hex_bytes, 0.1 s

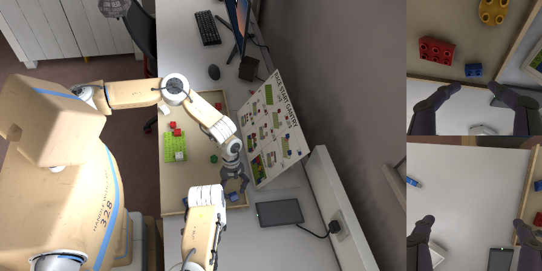R 20 957 300, 0 100 0, -12 0 99, 126, tips 0 -74 146, 0 74 147. L 114 1056 515, 13 94 -32, 93 0 37, 44, tips 0 30 146, 0 -30 146. Base. Camera 1110, 0 80 60, 100 1 0

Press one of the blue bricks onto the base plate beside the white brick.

80080080080080080000080080080080080080082C8028187ED8657DAA59800800800800800800800800800
